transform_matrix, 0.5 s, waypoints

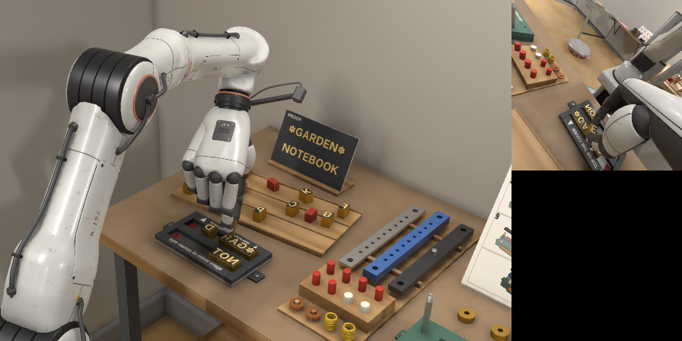R 546 77 72, -2 -2 -100, -91 -41 3, 7, tips 21 46 176, 23 86 178, 9 63 89, -15 60 80, -31 60 72. Base. Camera -347 -662 870, 68 52 -52, 62 -78 3
matrix: 0.409 -0.912 -0.020 0.546 -0.912 -0.409 -0.021 0.077 0.011 0.027 -1.000 0.072; gripper: 0.007; thumb: 0.021 0.046 0.176; index: 0.023 0.086 0.178; middle: 0.009 0.063 0.089; ring: -0.015 0.060 0.080; little: -0.031 0.060 0.072
base: 0.000 0.000 0.000

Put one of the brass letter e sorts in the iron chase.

matrix: -0.051 -0.998 -0.035 0.497 -0.999 0.051 -0.002 0.088 0.004 0.035 -0.999 0.066; gripper: 0.000; thumb: 0.022 0.059 0.173; index: 0.024 0.073 0.174; middle: 0.009 0.064 0.089; little: -0.031 0.059 0.072
